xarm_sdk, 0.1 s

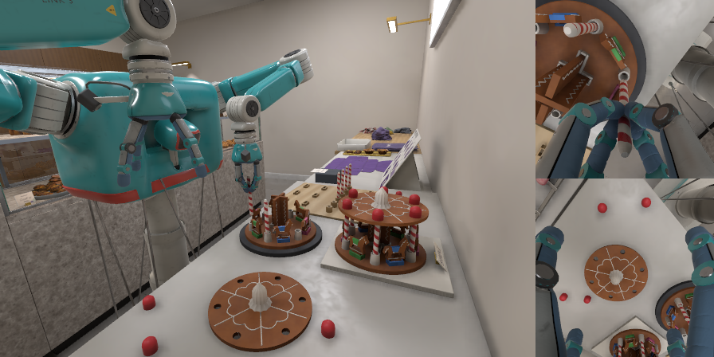R 334 -246 1136, 0 -1 -100, 0 100 -1, 126, tips 0 -73 123, 72 0 123, 0 72 123, -72 0 123. L 292 66 1004, 0 0 -100, -25 -97 0, 5, tips 0 8 124, 9 0 123, 0 -9 124, -9 0 123. Base. Camera 671 -536 1224, -45 85 -27, 89 45 -5
right.set_servo_cartesian([334.1, -245.9, 1136.3, -179.7, 0.1, 179.9])
right.set_gripper_position(850)
right.move_thumb(0.0, -72.6, 123.2)
right.move_index(72.4, 0.0, 123.3)
right.move_middle(0.0, 72.4, 123.3)
right.move_ring(-72.4, 0.0, 123.3)
left.set_servo_cartesian([292.1, 65.7, 1003.7, 180.0, -0.3, -14.4])
left.set_gripper_position(31)
left.move_thumb(0.0, 8.5, 123.6)
left.move_index(9.4, 0.0, 122.8)
left.move_middle(0.0, -9.5, 123.9)
left.move_ring(-8.9, 0.0, 123.4)
base.move(0.0, 0.0, 0.0)

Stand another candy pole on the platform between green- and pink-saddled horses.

right.set_servo_cartesian([334.0, -245.9, 1136.4, -179.7, 0.1, 179.9])
left.set_servo_cartesian([292.0, 65.4, 986.4, 179.9, -0.3, -14.4])
left.set_gripper_position(0)
left.move_thumb(-1.0, -1.6, 118.3)
left.move_index(-2.6, 0.0, 115.9)
left.move_middle(-3.0, 6.5, 114.8)
left.move_ring(6.6, 0.0, 114.4)
base.move(0.2, 0.0, 0.0)
